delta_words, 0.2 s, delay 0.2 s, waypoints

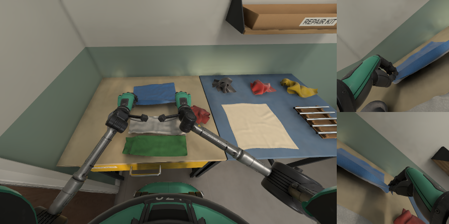R 51 461 435, -3 79 61, -3 -61 79, 0, tips 14 46 125, 22 53 126, 3 51 125, -13 47 122, -27 49 109. L -188 463 430, -1 80 61, 3 61 -80, 0, tips 14 -48 121, 24 -52 125, 4 -56 126, -13 -49 122, -28 -51 109. Base. Head 0 46. Camera 1303, 0 79 61, 100 0 0

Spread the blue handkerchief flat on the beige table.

R left 1 down 11 near 17 tipnear 1t505534483i497479491m501492496 L left 1 down 16 near 17 tipnear 1 tipleft 1t505480489i496514493m500509496r500499500l500499500 B500500500
